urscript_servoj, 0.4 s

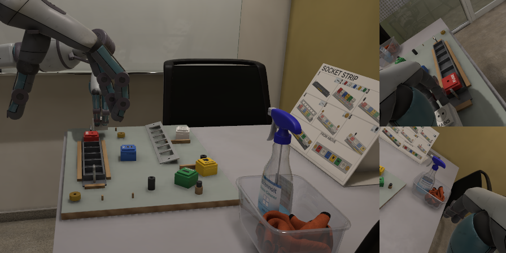R joints 109 71 -40 128 -104 98 -131, 614 -323 315, 0 0 -100, 100 0 0, 119, tips 21 -14 152, 30 130 154, 6 130 155. L joints 88 67 -45 96 109 -83 -62, 686 394 78, 0 0 -100, -9 100 0, 39, tips 21 -27 153, 33 -87 154, 9 -87 154. Torso joints 279. Base. Camera 638 -946 487, 24 92 -31, 97 -24 5
servoj([1.8998, 1.2307, -0.6911, 2.2416, -1.8119, 1.7094, -2.2784]) # right
rq_move(0) # right
set_thumb([0.021, -0.014, 0.152]) # right
set_index([0.030, 0.130, 0.154]) # right
set_middle([0.006, 0.130, 0.155]) # right
servoj([1.5396, 1.1698, -0.7791, 1.6772, 1.9100, -1.4517, -1.0772]) # left
rq_move(172) # left
set_thumb([0.021, -0.027, 0.153]) # left
set_index([0.033, -0.087, 0.154]) # left
set_middle([0.009, -0.087, 0.154]) # left
set_torso([0.279])
set_base([0.000, 0.000, 0.0000])

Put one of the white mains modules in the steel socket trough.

servoj([1.5920, 1.1953, -0.7732, 1.7669, 1.8931, -1.4056, -0.8666]) # left
rq_move(203) # left
set_thumb([0.023, -0.042, 0.150]) # left
set_index([0.032, -0.078, 0.152]) # left
set_middle([0.009, -0.078, 0.152]) # left
